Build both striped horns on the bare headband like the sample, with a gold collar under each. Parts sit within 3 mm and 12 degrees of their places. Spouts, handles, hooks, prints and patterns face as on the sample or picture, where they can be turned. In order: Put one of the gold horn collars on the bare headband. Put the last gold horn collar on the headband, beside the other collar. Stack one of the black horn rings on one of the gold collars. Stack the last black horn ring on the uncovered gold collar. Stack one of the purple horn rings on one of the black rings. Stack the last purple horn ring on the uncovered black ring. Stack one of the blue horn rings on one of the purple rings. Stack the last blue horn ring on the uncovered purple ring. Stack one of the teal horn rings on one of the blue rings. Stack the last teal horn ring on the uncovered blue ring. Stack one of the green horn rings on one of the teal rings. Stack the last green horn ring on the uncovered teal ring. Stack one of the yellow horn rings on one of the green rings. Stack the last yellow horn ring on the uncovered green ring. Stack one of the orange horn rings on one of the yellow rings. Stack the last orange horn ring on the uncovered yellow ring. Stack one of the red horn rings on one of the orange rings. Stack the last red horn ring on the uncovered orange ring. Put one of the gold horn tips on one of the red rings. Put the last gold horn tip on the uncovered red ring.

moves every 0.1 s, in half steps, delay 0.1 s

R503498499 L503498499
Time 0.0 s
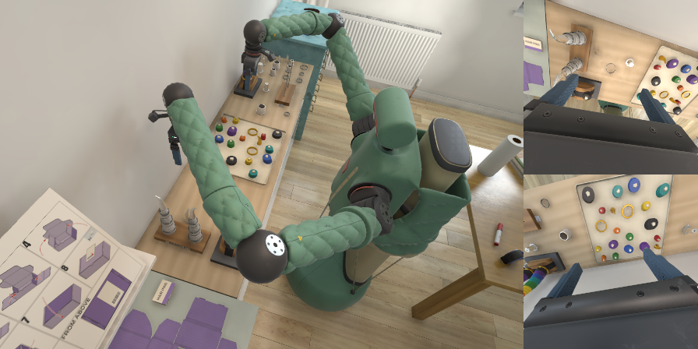C550 R505689539500600500477500403110e602655618 L452690429500600500523500597110e517656322

B498504500
B492513500
B484526500
B477537500
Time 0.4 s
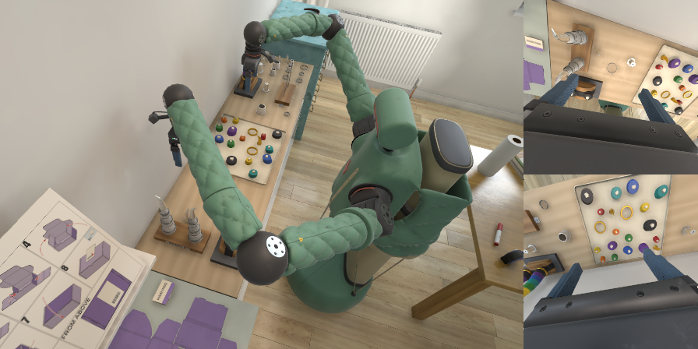C550 R506690537500600499477500403110e603655616 L453690426500600499523501597110e518656319

B472546500
B470549500
B469551501
B472546501
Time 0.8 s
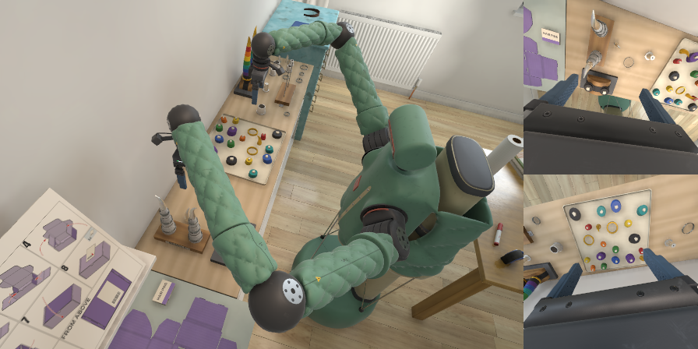C550 R514689512500600500477500403110e609654595 L461689402500600500523500597110e525656298

B476540500
B483529500
B490517501
hold
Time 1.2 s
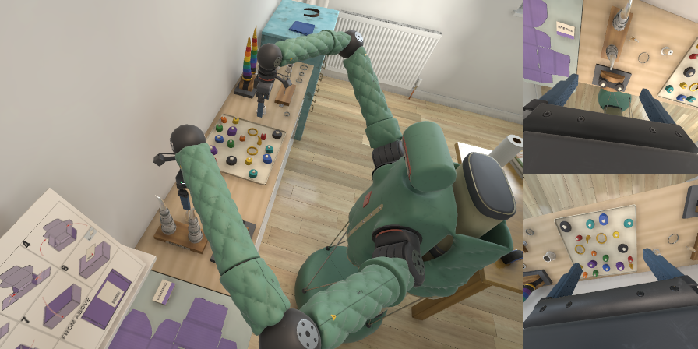C550 R519689496500600500477500403110e615655577 L466690385500600500523500597110e530656280

hold
L503496503
hold
hold
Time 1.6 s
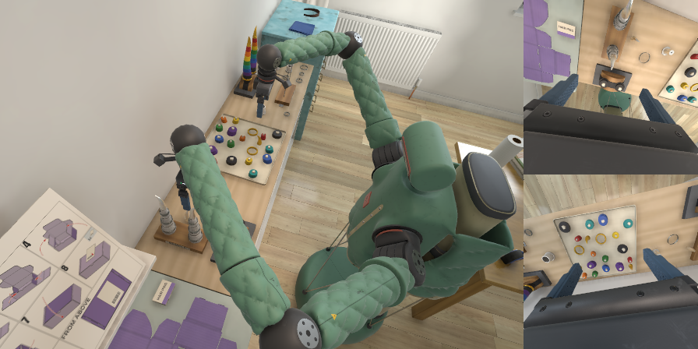C550 R519690497500600500477500403110e615655575 L466690386500600500523500597110e531656279

hold
hold
hold
R500512513 L513498488
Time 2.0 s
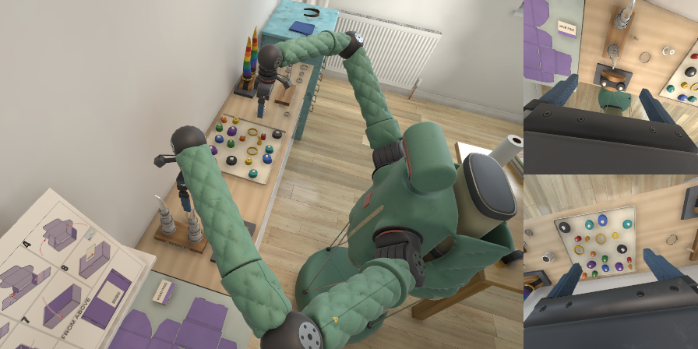C550 R519690496500600500477500403110e615655575 L466690385500600500523500597110e531656278

R499528525500500500465 L529496468
R499552544 L548496445
R497568561500502500500e513546528 L562496429e538520437
R494584575500504500500e519552530 L572496413e549526424
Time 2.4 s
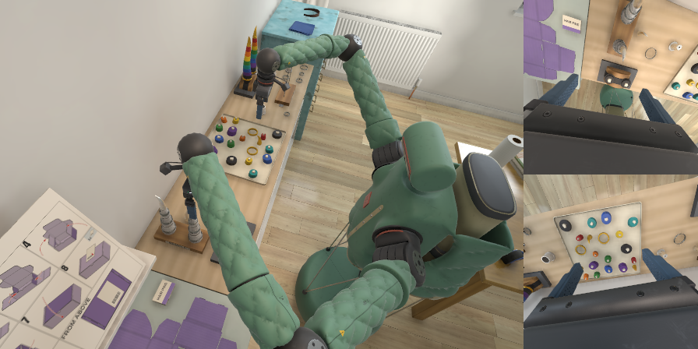C550 R518698503500600500477500403096e617659578 L473690377500600500523500597110e534658271

R492590582e519556530 L574496401e558534417
R492592582502502501500e517558530 L567498397e559542419
R491596584502504501500e518558528 L563498391e563546421
R490594581e517554523 L556498386e561552424
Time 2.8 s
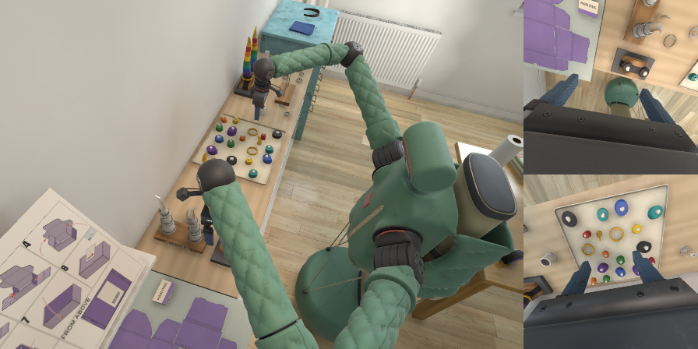C550 R517718520500600500474500403075e624671585 L487689356499600500523500597110e548664253

R490592579500504500500e514550520 L548498385e561556431
R492598582e515550518 L542498379e562560435
R493598578500504500500e512546515 L533498380e559560443
R494590564e507540511 L524498385e554554451
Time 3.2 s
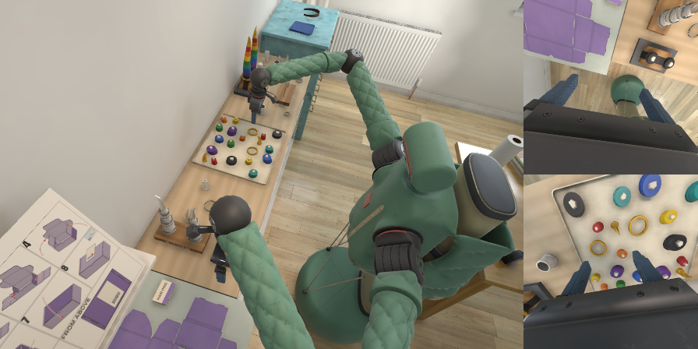C550 R515739538501600500472500404075e629682591 L496690331500600500523500597110e563677235

R496586554e501534509 L520498392
R498570535 L516498408
R500554519 L511496429
R499538508 L509496452
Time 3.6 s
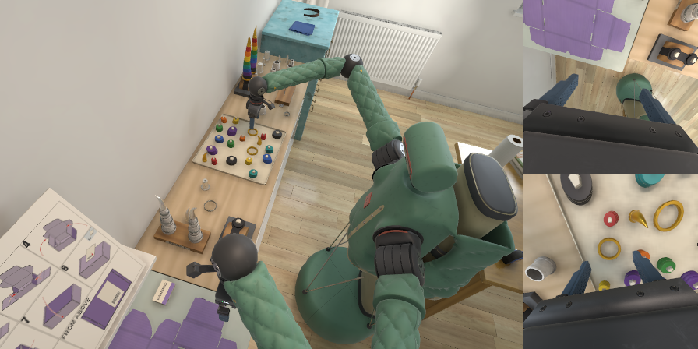C550 R514756547501600500471500404075e632690593 L499690310500600500523500597110e574688226

R501522503 L506498472e510502495
R502508501 L503498486
hold
hold
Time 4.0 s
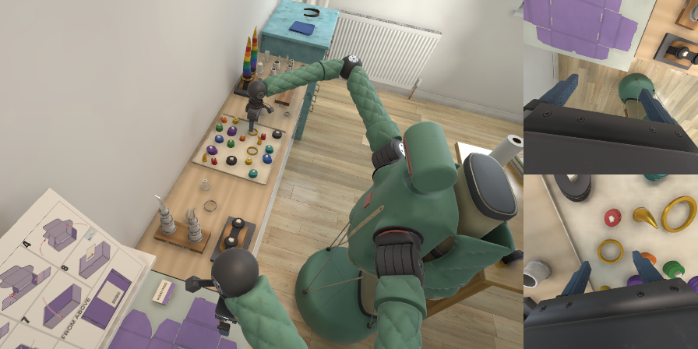C550 R514761548501600500471500404075e631692593 L500690304500600500523500597110e578691223

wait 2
L504496501
R504496499 L506494502
L506492500
R503496499 L504494499
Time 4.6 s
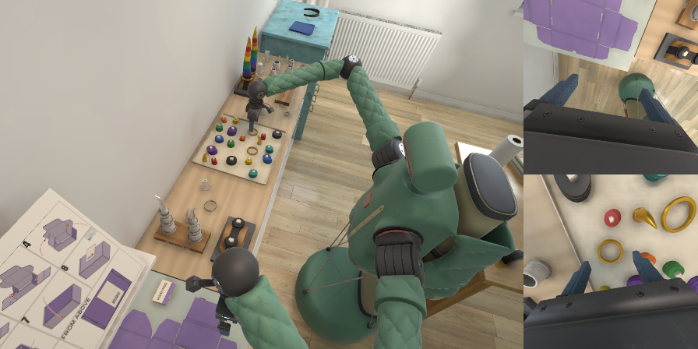C550 R514761548501600500471500404075e631692593 L500689304500600500523500597110e578691223

hold
hold
R502512501
R501528503
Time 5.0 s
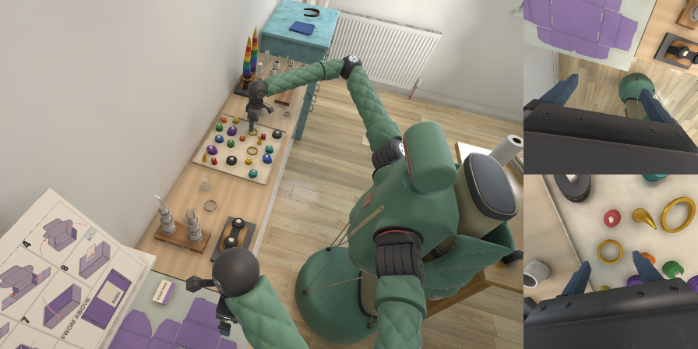C550 R514761548501600500471500404075e631692593 L500689304500600500523500597110e578691223

R501542503
R502542501e484506496
R502534501
R502520501501502503460
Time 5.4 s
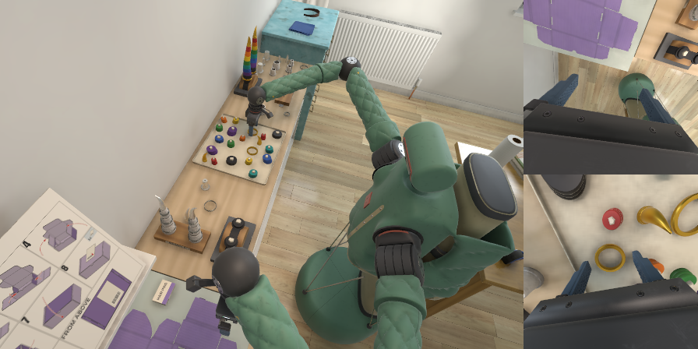C550 R514769548501600500471500404075e630694593 L500689304500600500523500597110e578691223

R502508501499502502460
R504502499500500500460
R502498501500500500460
R502498501500500500490
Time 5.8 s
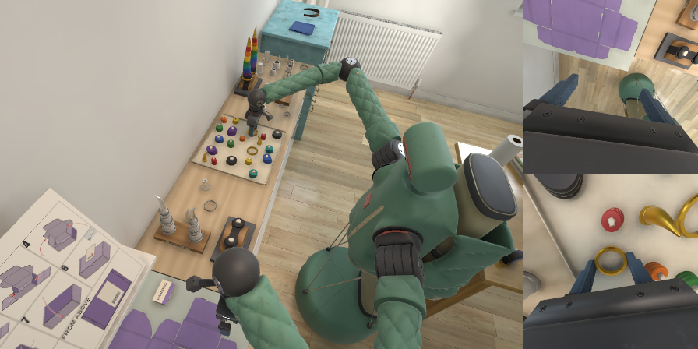C550 R514772548500600500471500404056e630694593 L500689304500600500523500597110e578691223

R502498501500500500490
R502494501500500500490
R502478501
R501458496
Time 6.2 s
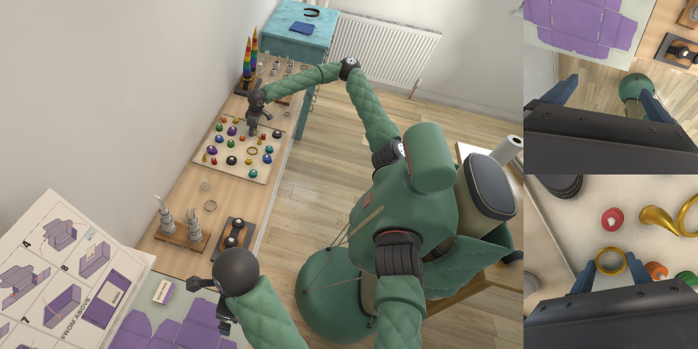C550 R514771548500600500470500405056e630694593 L500689304500600500523500597110e578691223

R500434481
R499418461e479466488
R498422429500504500500e462458482
R496438399500508500500e445458476
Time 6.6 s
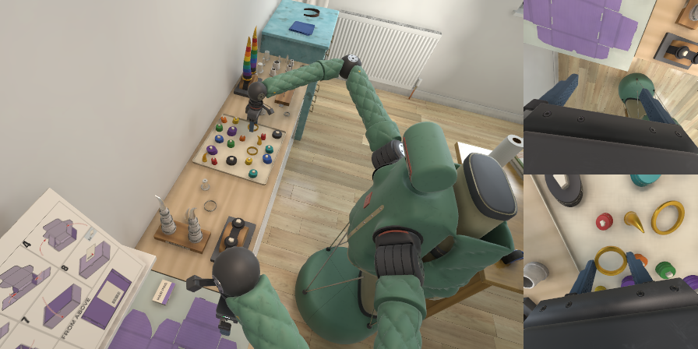C550 R513757542500600500470500405056e630691593 L500689304500600500523500597110e578691223

R494462381500520500500e434464472
R493474372500532500500e424462464
R494482375498540499500e419460458
R495482373498544499500e415458452
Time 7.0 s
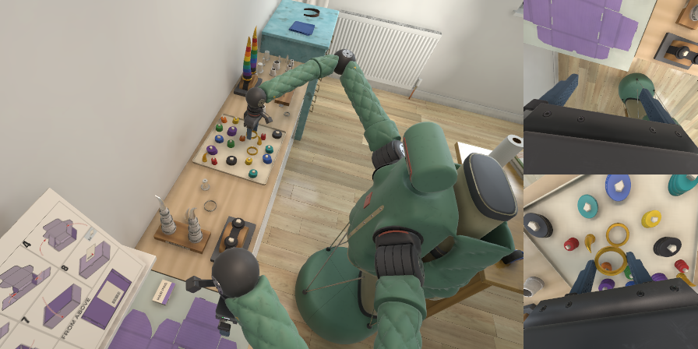C550 R511750517500600501453501411056e618682587 L500689304500600500523500597110e578691223

R495482377500544500500e418462451
R494484375499546502500e414462443
R495484373497548501500e414460437
R495484373498548499500e413458430
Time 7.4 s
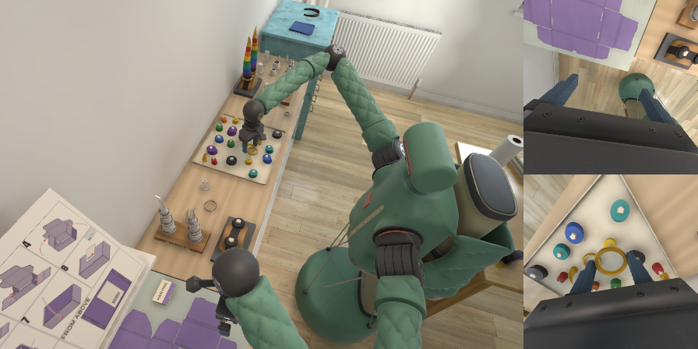C550 R509747490500600501427501431056e602673578 L500689304500600500523500597110e578691223

R495486373500546500500e413460424
R495484373499546502500e415460416
R492484374499546502500e419460411
R494484376497546501500e423462408
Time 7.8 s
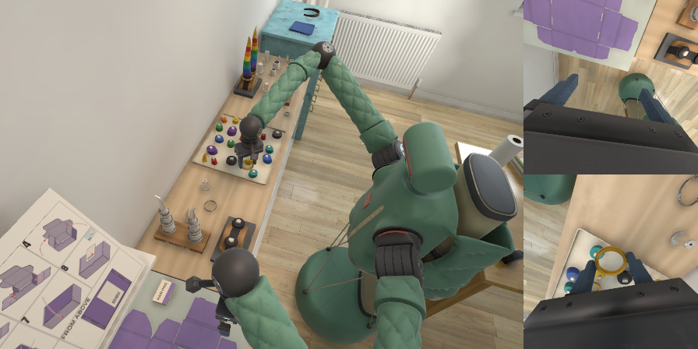C550 R507744463500600501408501460056e585663562 L500689304500600500523500597110e578691223

R495484373497548501500e423462400
R496482375500546500500e429464396
R494484375500546500500e433466391
R494484376497546501500e438470388
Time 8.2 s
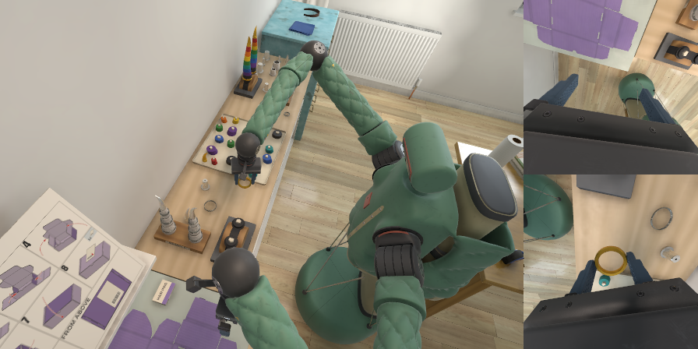C550 R505741435501600501400501493056e570653542 L500689304500600500523500597110e578691223

R495486379497542501500e445472389
R495486379499538502500
R495490390499528502500
R497496409500516500500
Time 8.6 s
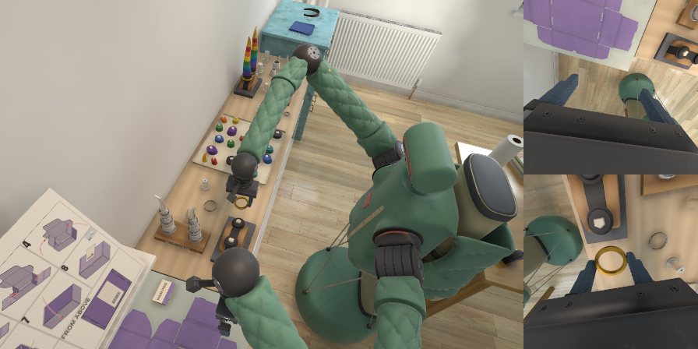C550 R503739409500600501403500523056e559645519 L500689304500600500523500597110e578691223

R500506434498508499500e467508433
R500514458
R500516481
R501516496
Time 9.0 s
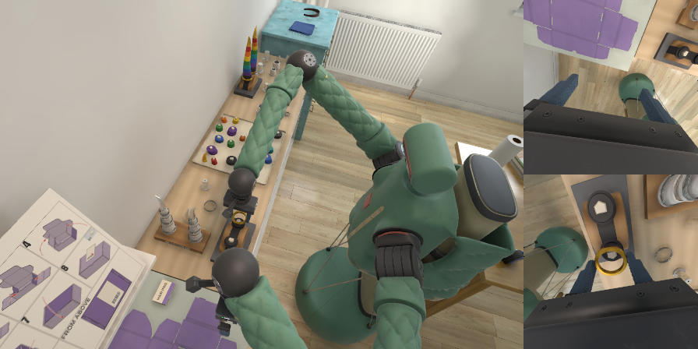C550 R502741396501600500404501528056e553645506 L500689304500600500523500597110e578691223

hold
R502502501
hold
hold
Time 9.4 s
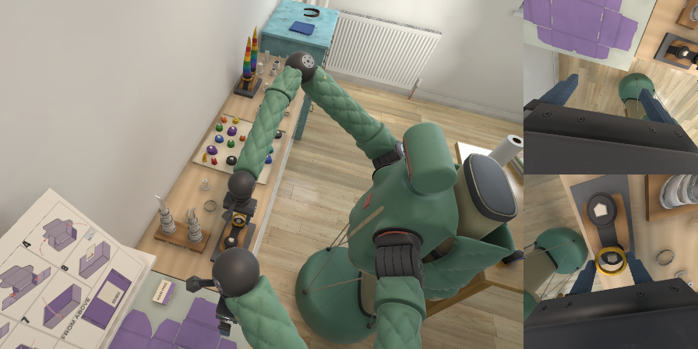C550 R502743396500600500404500528056e552646505 L500689304500600500523500597110e578691223

hold
hold
R503496503
R502496505
hold
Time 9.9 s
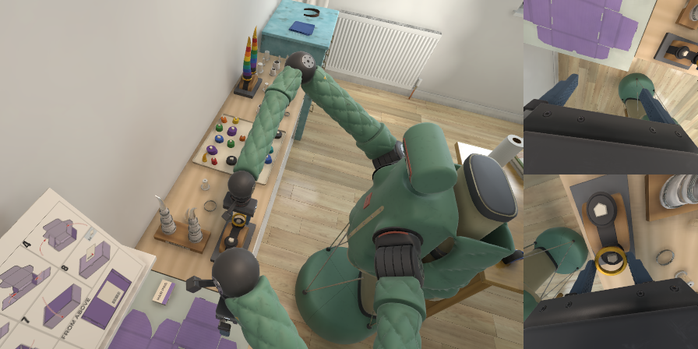C550 R502743396500600500404500528056e552646505 L500689304500600500523500597110e578691223

R504498501
hold
hold
hold
hold
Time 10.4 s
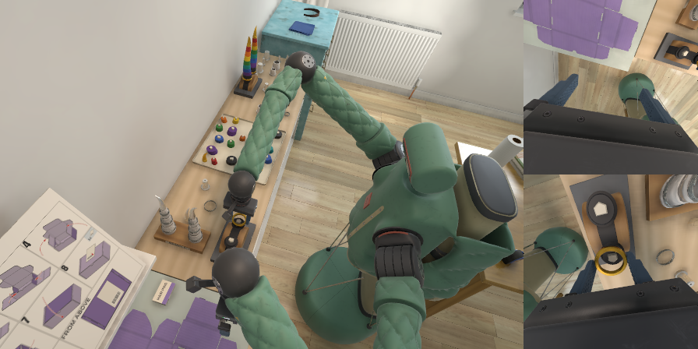C550 R502743396500600500404500528056e552646505 L500689304500600500523500597110e578691223

hold
R499502502
R497508503
R497514503
R501518503
R502518501
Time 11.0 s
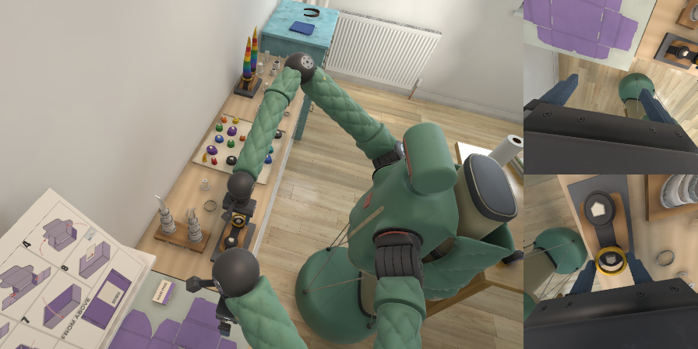C550 R501745396500600500404500528056e551647505 L500689304500600500523500597110e578691223

R502514501
R502512501
R504510501
hold
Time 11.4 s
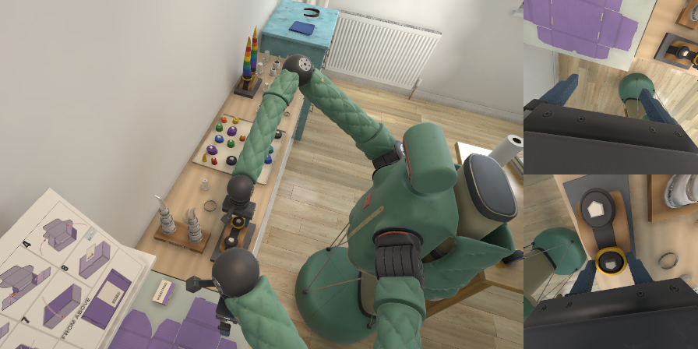C550 R501749396500600500404500528056e550649505 L500689304500600500523500597110e578691223

hold
R501498503
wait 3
R502500501
hold
R504502501
hold
hold
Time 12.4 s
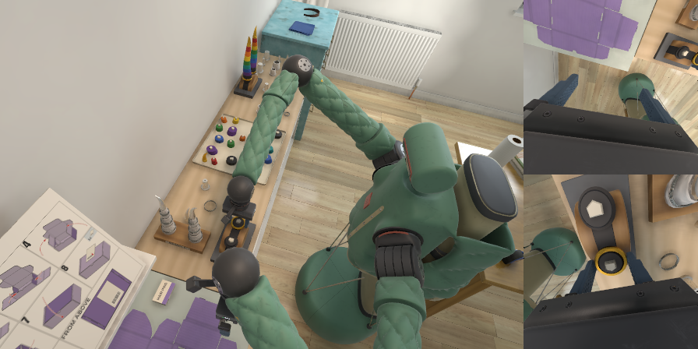C550 R501750396500600500404500528056e549649504 L500689304500600500523500597110e578691223

R502502501500500500515
hold
hold
hold
R505488504
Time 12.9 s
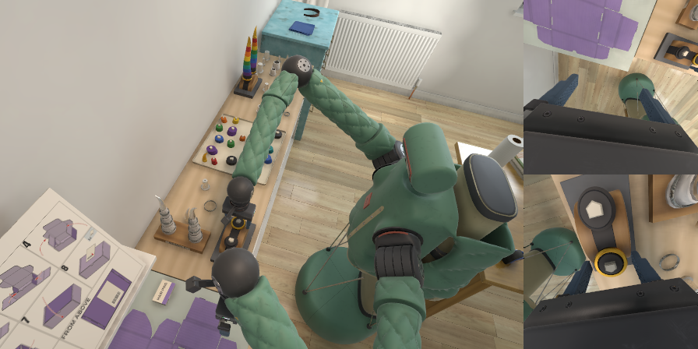C550 R501751396500600500404500528071e549650504 L500689304500600500523500597110e578691223

R504474508e503494497
R505468527
R507472558
R510484589500500500504
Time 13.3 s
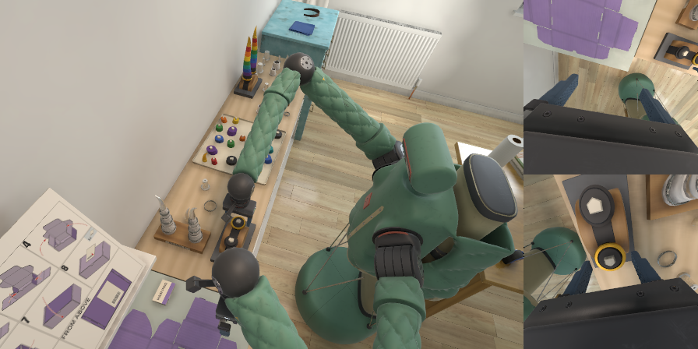C550 R501747398500600500404500528071e552647506 L500689304500600500523500597110e578691223

R511494612e533508584
R514502626e541512591
R515506629e546516595
R515510624e548522592
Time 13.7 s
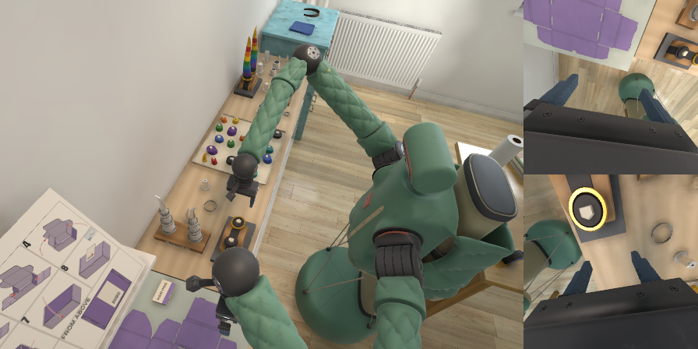C550 R504746421500600500404500528071e561647525 L500689304500600500523500597110e578691223

R513510624e549524588
R513512628e555528588
R513510624e557530584
R514510626e560532581
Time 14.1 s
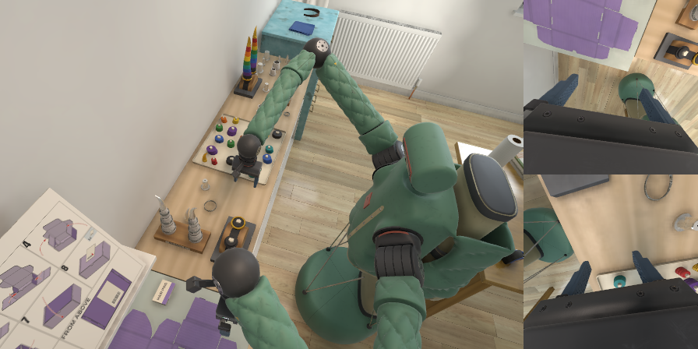C550 R507748447500600500404500528075e575651546 L500689304500600500523500597110e578691223

R514508626e563532578
R516510627e565534572
R513510628e567536569
R513512628500502500500e568540565
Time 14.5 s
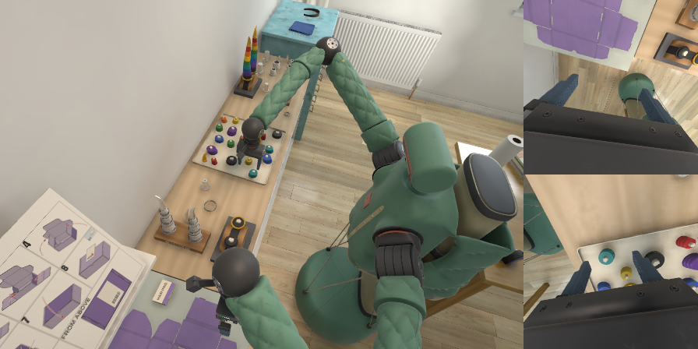C550 R510751473500600500404500528075e591657564 L500689304500600500523500597110e578691223

R513512624e564568570
R513514617e561576567
R511516604e553556549
R509516580e535530527
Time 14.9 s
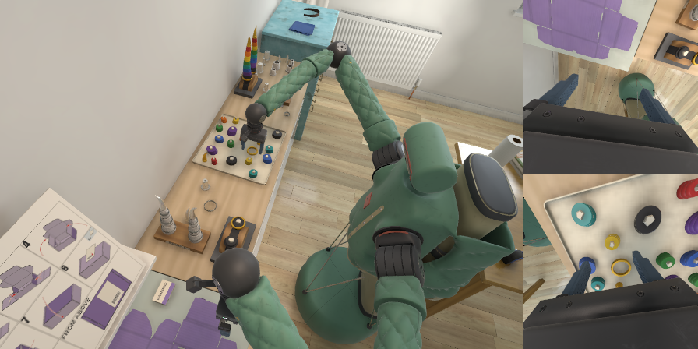C550 R513754500500600499404500529075e607670579 L500689304500600500523500597110e578691223

R506518553
R504520531
R503520514
R501512503
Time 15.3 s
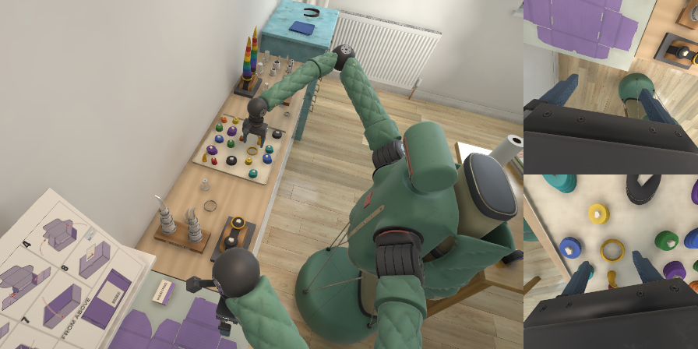C550 R514759512500600499404500529075e615675584 L500689304500600500523500597110e578691223

R502504501
hold
hold
hold
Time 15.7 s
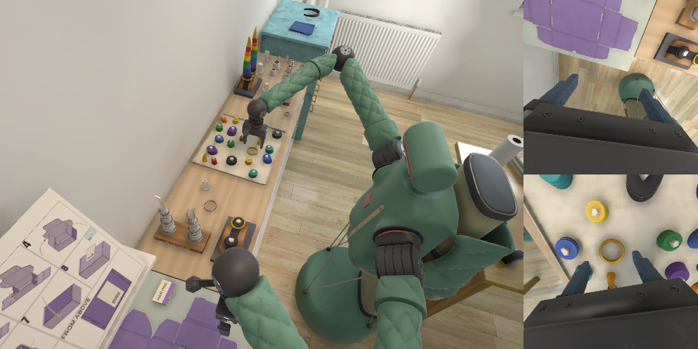C550 R514760513500600500404500529075e615676585 L500689304500600500523500597110e578691223

hold
hold
R500500500
hold
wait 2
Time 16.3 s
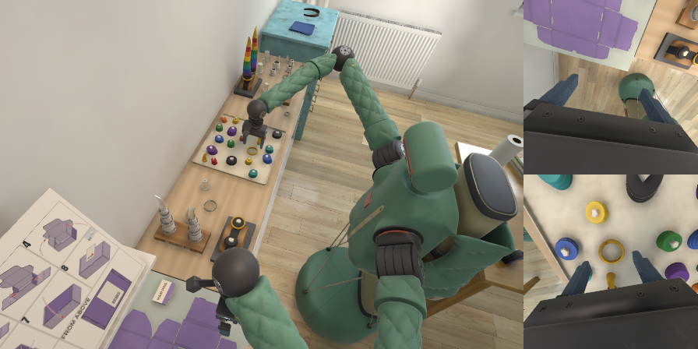C550 R514761513500600500404500529075e614676584 L500689304500600500523500597110e578691223

R501512503
R501528503e483526500
R503540503e485546507
R502544505
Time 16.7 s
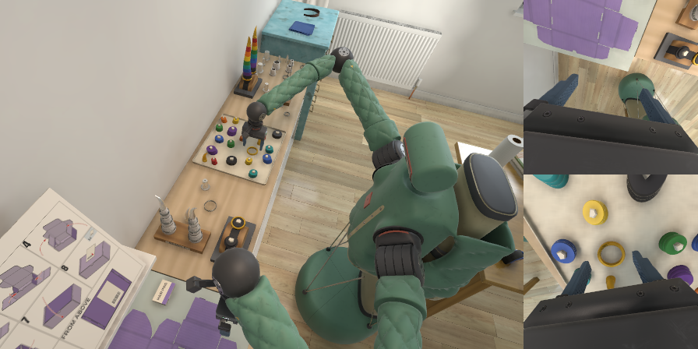C550 R514765513500600500404500529075e614678585 L500689304500600500523500597110e578691223

R501534503
R502520501500498500460
R503508499500498500460
R504502501500500500460
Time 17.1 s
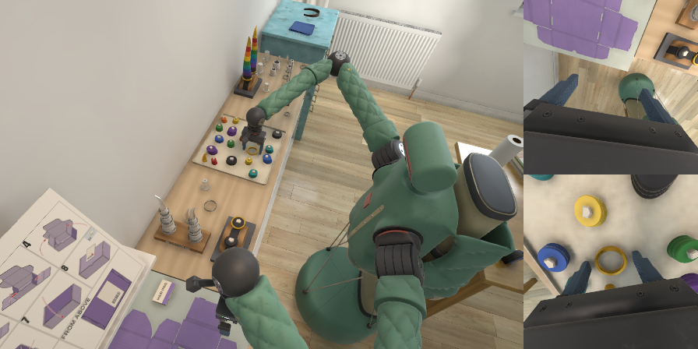C550 R514772513500600500404501528075e612684586 L500689304500600500523500597110e578691223

R503498503500500500460
R501498503500500500490
R502498501500500500490
R502496501500500500490
R501480496
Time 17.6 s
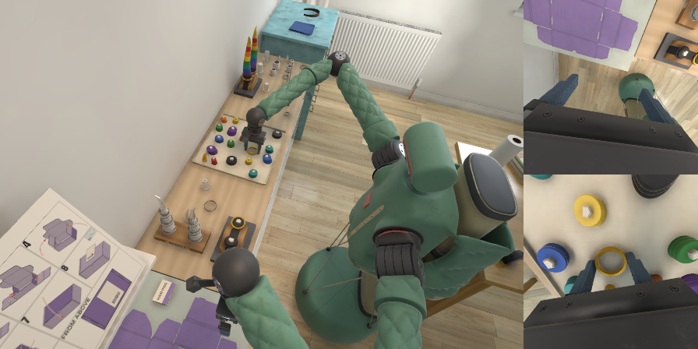C550 R514772513501600500404501528056e612684586 L500689304500600500523500597110e578691223

R500460487
R497442456
R493432425e451458465
R490432399e434450453
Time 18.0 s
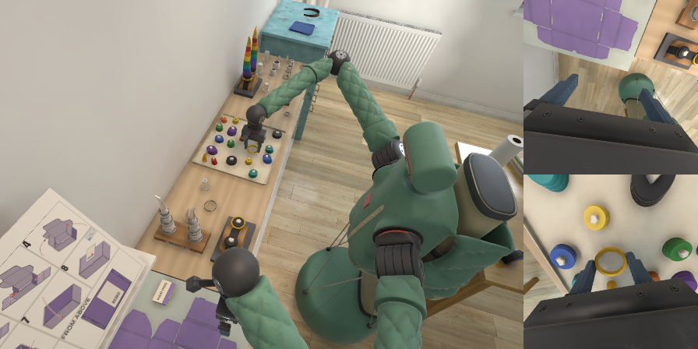C550 R513765509500600500404501528056e611681584 L500689304500600500523500597110e578691223

R489438388e426452446
R488446381e419454437
R487454376e416458431
R489462373e413464424
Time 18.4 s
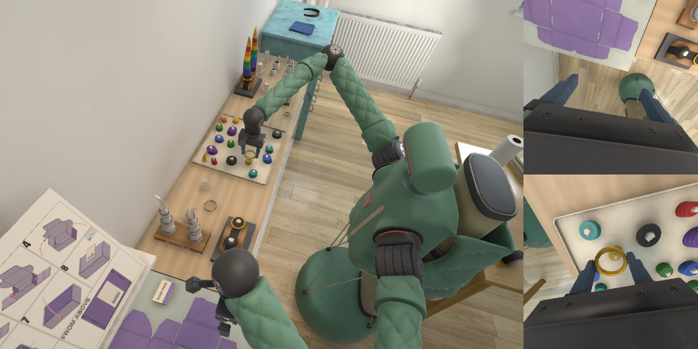C550 R510752486501600500404500528056e597670574 L500689304500600500523500597110e578691223

R489468373e414466420
R487472370e414470414
R486476369e414474407
R487480372e419478405
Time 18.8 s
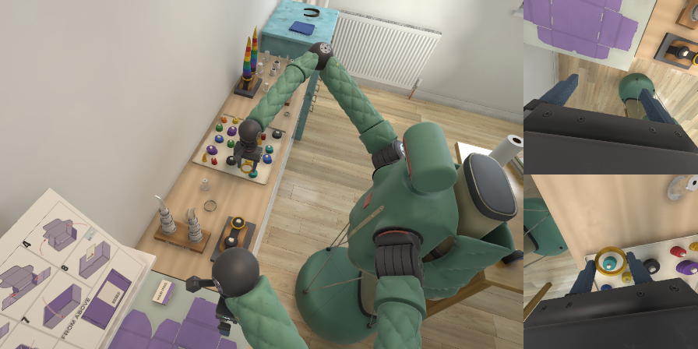C550 R506745458501600500404501528056e579661557 L500689304500600500523500597110e578691223

R489480373e423480400
R489482371e425486396
R487484370e427492391
R487486372e432494388
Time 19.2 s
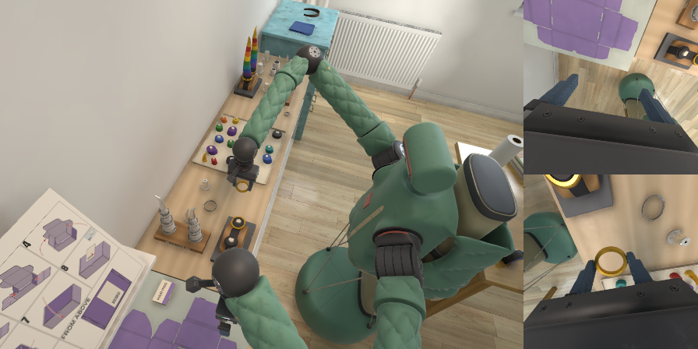C550 R503741430501600500404501528056e563656537 L500689304500600500523500597110e578691223

R487488370e438496384
R486486367e442500379 L503496503
R487488372e447506381
R489492383e455510390
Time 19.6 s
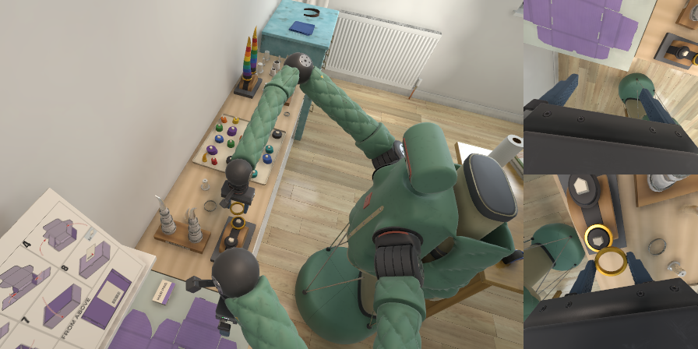C550 R499739402501600501404501528056e551653513 L500689304500600500523500597110e578691223

R492498399e461512401
R495506426
R496512452
R499518478
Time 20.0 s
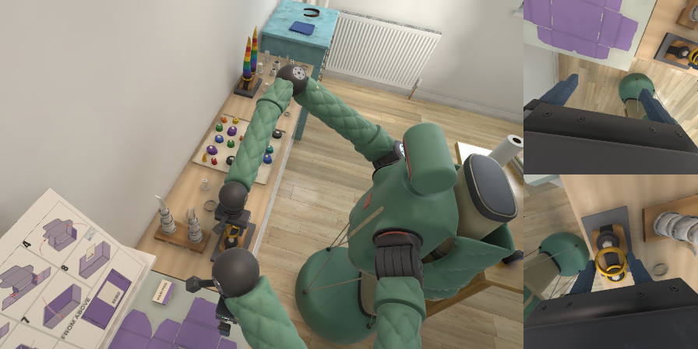C550 R496739380501600501404501528056e544654494 L500689304500600500523500597110e578690224

R500516494
R502510501
hold
hold
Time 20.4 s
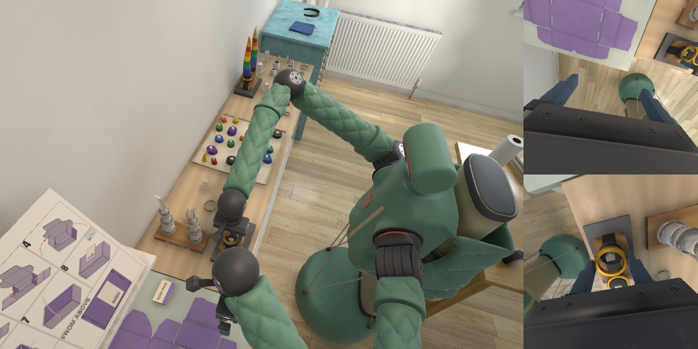C550 R495743377501600500404501528056e542656491 L500689304500600500523500597110e578690223

hold
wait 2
R503496503
R505496504
hold
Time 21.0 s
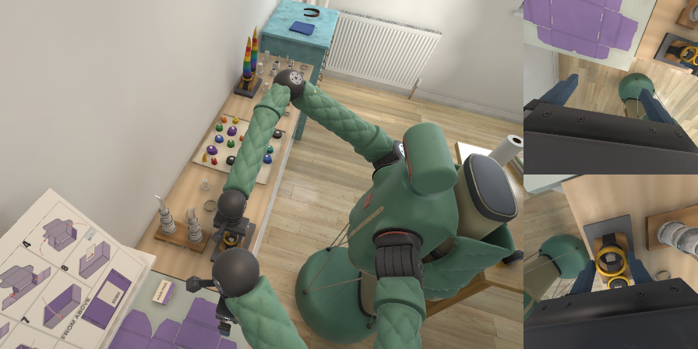C550 R495743377501600500404501528056e542656491 L500689304500600500523500597110e578690223

hold
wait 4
R502504501
R500510500
R500516500
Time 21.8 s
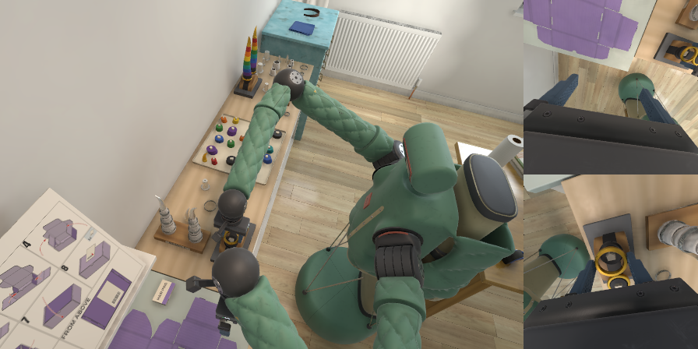C550 R496744377501600500404501528056e542656491 L500689304500600500523500597110e578690223

R502518501
R504518501
R502514501499500502500
R502512501
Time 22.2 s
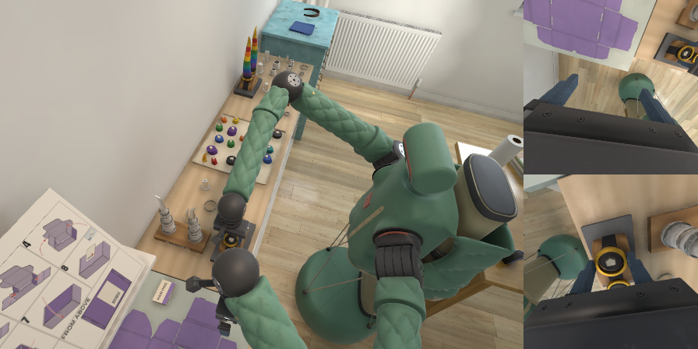C550 R495748377501600500404501528056e540658491 L500689304500600500523500597110e578691223

R502510501
hold
hold
R501500503500500500515
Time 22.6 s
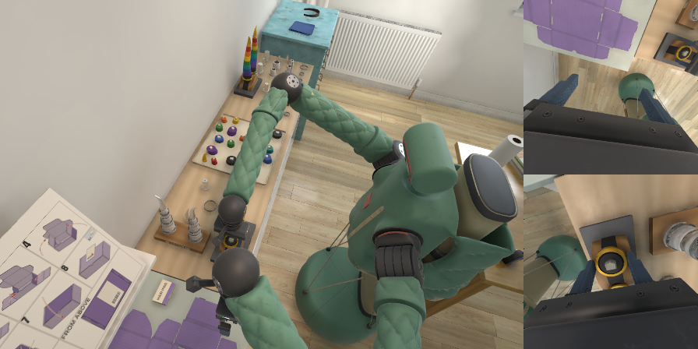C550 R495750377500600500404500528056e540659491 L500689304500600500523500597110e578690223

hold
hold
hold
R504492501
R504478506
